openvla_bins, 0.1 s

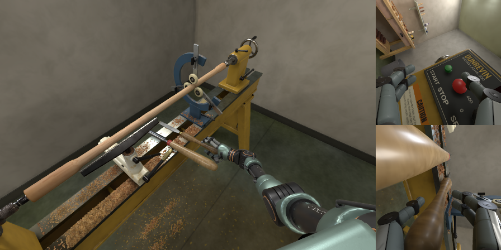R 96 115 935, -74 -19 65, -19 -86 -47, 53, tips 0 -36 145, 12 34 146, -12 34 147. L -571 594 268, -95 -7 -30, 16 -93 -32, 90, tips 0 54 146, 12 -53 146, -12 -52 147. Base. Head -17 46. Camera 1659, 0 -70 -72

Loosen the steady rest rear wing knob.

128 128 128 128 128 128 106 128 128 128 128 128 128 128 128 128 128 128 128 128 128 128 182 128 128 128 128 128 128 128 128 128 128 128 128 128 128
